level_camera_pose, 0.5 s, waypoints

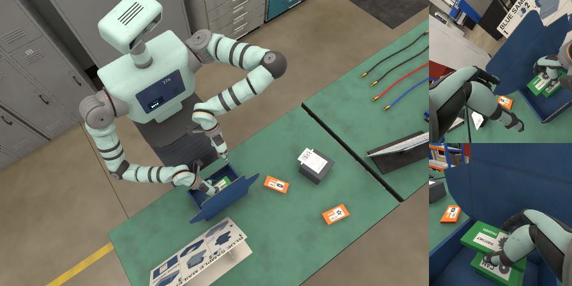R -105 1192 358, 47 82 33, 57 0 -82, 31, tips 13 10 104, 13 70 105, 6 38 53. L -81 1009 447, 0 100 9, -57 -7 82, 54, tips 13 6 105, 13 -84 105, 5 -37 62. Base. Camera 1320, -10 90 44, 99 11 0
R474798339547582533557500418031t500500500i500500500m500500500 L480752362500600509443493582054t500500500i500500500m500500500 B500500500

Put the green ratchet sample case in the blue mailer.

R473807340548582532555500417016t503529493i502471493
